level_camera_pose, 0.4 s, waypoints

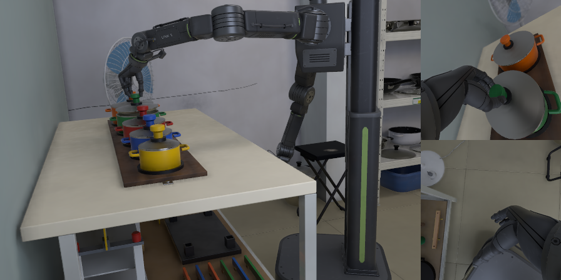R 249 736 1943, -43 64 -64, 7 73 68, 81, tips 13 -10 103, 18 89 104, 3 90 105, -11 90 102, -24 88 86. L -278 180 1477, 0 100 0, 78 0 -63, 26, tips 25 -20 104, 20 -61 106, 5 -56 105, -8 -36 47, -18 -35 42. Base. Camera 1177, -1 24 97, 100 6 0
R562684736457564436507573568081t500500500i500500500m500500500r500500500l500500500 L431545619500600500578500437026t500500500i500500500m500500500r500500500l500500500 B500500500

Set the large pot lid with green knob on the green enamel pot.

L431549619500600500578500437011t498476492i499514496m500510495
